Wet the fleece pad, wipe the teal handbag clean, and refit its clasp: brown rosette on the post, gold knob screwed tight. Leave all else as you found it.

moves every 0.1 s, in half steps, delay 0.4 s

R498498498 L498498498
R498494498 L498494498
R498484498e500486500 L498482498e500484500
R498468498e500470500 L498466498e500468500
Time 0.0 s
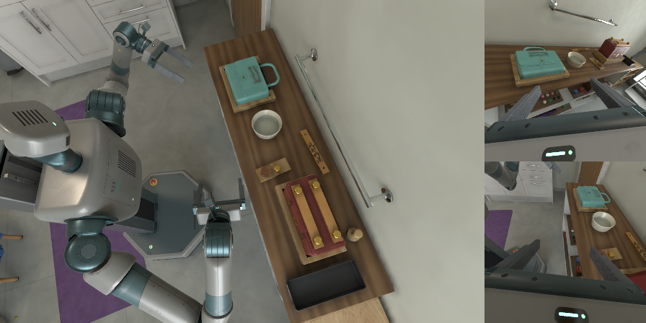C570 R472708313491564576599502510128e463720199 L434708433581550470490460409128e332744448

R498450498e500452500 L498448498e502450502
R498434498e504440502 L498436498e504440508
R498432498e506438502 L498432500e504436510
R498436500e504440502 L498436500e502440506
R498442500e500444500 L498442498e500444502
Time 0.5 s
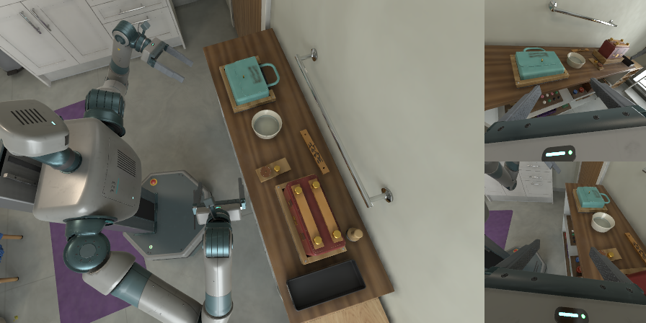C570 R472706312491564576599502510128e463718199 L434706433581550469490460409128e333742448

R498442500e500444500 L498442498e500444500
R498442498e500444500 L498440498e500442500
R498442498e498444500 L498442498e500442500
R498442498e500444500 L498442498e500442500
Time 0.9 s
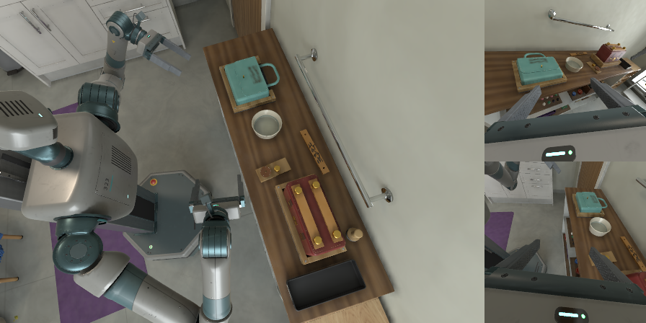C570 R472695313491564576599502510128e464706199 L434694433581550470490460409128e333730449

R498444498e498446500 L498444498e500446498
R498452498e494450498 L498452498e498452492
R498466498e494464498 L498466498e498466490
hold
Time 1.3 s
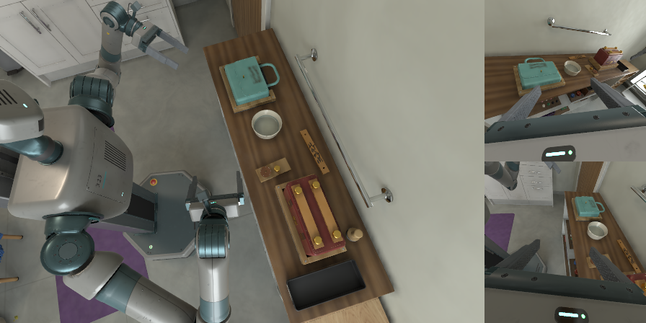C570 R472687313491564576599502510128e464700199 L434686433581550470490460409128e333723449

hold
hold
hold
B502501504
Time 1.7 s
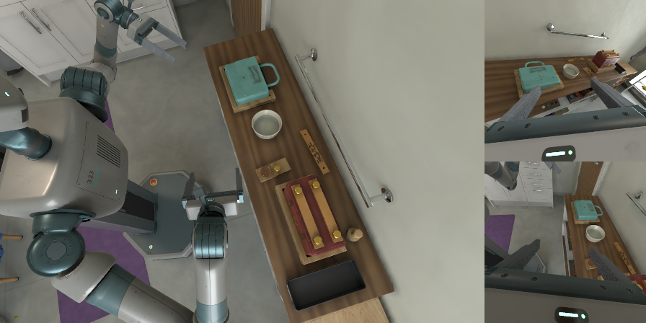C570 R472679313491564576599502510128e464691199 L434679433581550469490460409128e333715448

B509503517
B519505536
B528508552
B533510562
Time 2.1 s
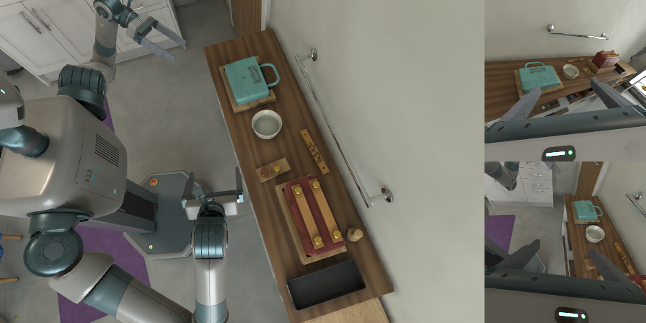C570 R472678313491564576599502510128e463690199 L434678433581550470490460409128e333714448

B534512565
B532511562
B527509553
B519506538
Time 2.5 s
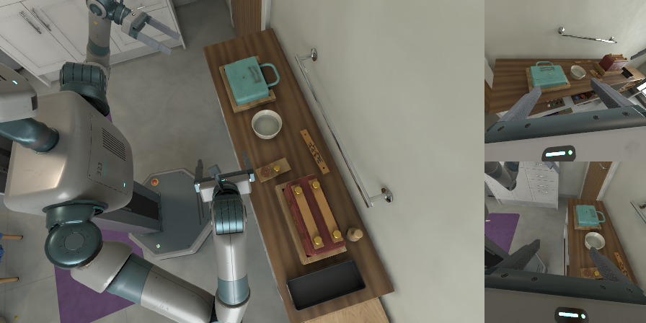C570 R479678328482564575598502521128e480691211 L428678443584550479501460408128e327714447

B509503519
hold
hold
hold
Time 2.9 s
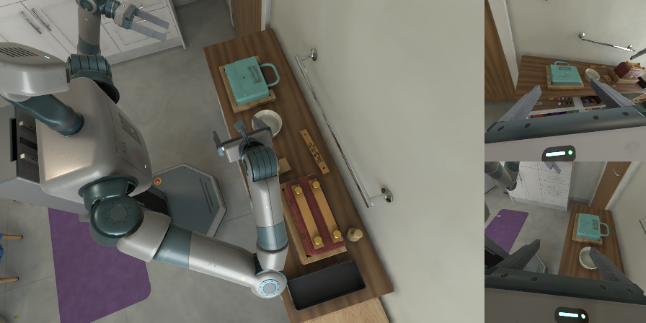C570 R487679354470564570593502538128e509690239 L418678460586550493516460410128e317714445

hold
hold
hold
hold
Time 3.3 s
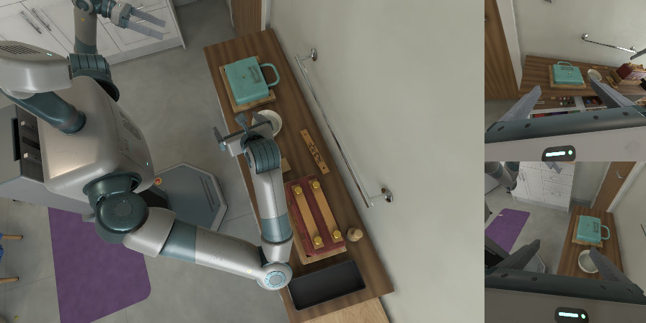C570 R487678356469564570592502539128e513690245 L416678460587550495518460410128e314714444

hold
hold
hold
R517500479500502500497
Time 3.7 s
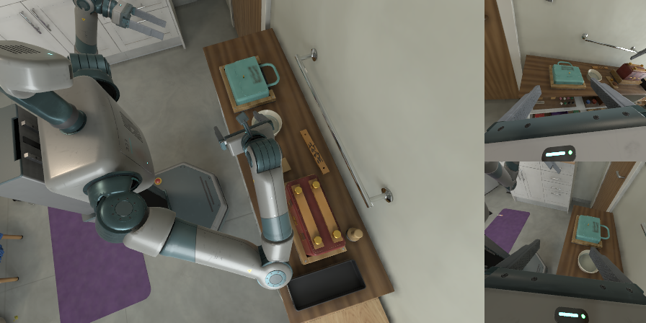C570 R488678357469564570592502539128e513690245 L416678461586550495518460410128e314714445

R535502455500506500492
R560504426500510500500
R579504406500512498495
R589504395500512498500
R593504391500514498495
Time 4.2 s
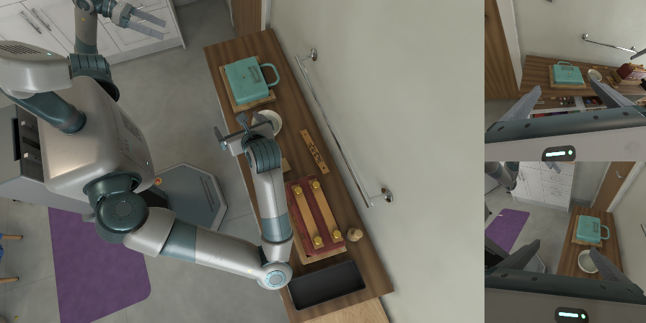C570 R488678356469564570592502539128e513690245 L416678461586550495518460410128e315714445

R596506389498514500500
R596506389498514500495
R596506389498514500500
R596506389500514498495
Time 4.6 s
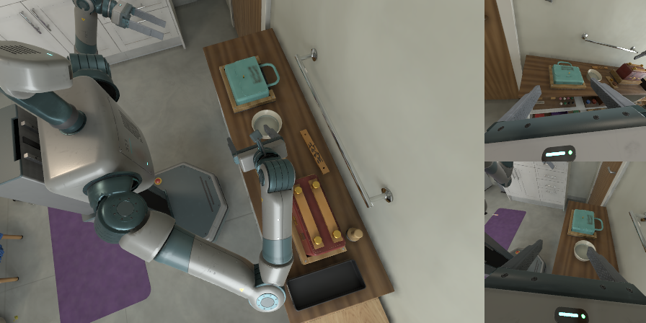C570 R501679341474564572594502533110e505688225 L416678460586550495517460410128e315714445

R596506389500514498500
R596506389498514498495
R595506391498516498500
R595506391498516498495
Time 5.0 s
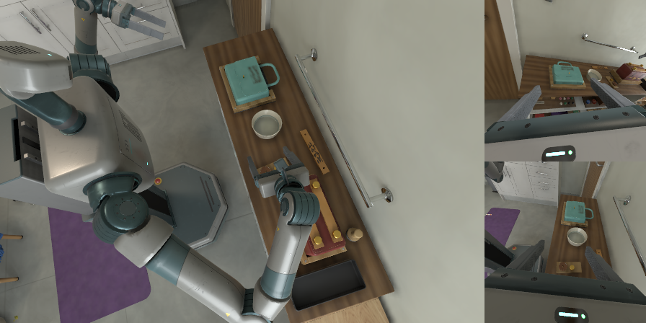C570 R515680325479564573596502527105e499686214 L416678460586550495518460410128e315714445

R595506391498516498500
R596504389498514498496
R594506389498514500500
R595506391498514500494
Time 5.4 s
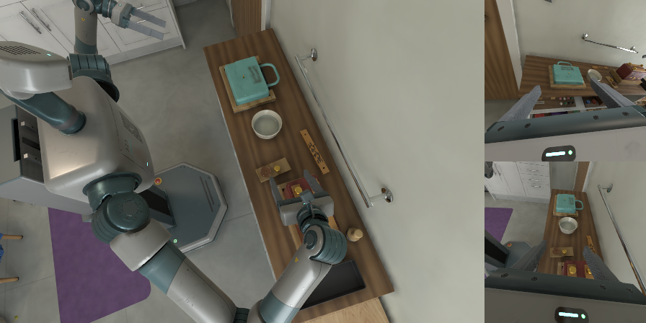C570 R532682305486565575598501518090e490681201 L416678460586550495518460410128e315714445

R595510391498516498500
R597516393498516498495
R597526397498516498500
R599538403498516500495
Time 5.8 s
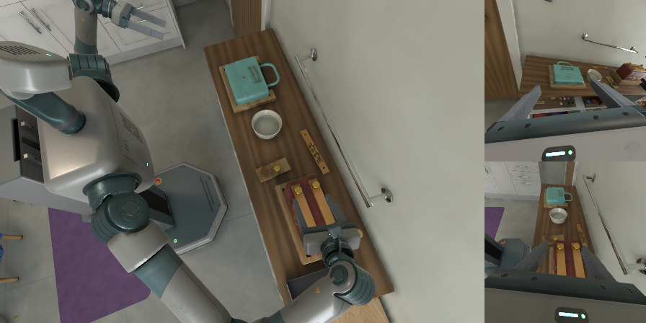C570 R548683287492565576599501510080e488677198 L416678460586550495518460410128e315714445

R599554411498516500500
R599566417496516500495
R594580427496514498500
R590592437496514498497
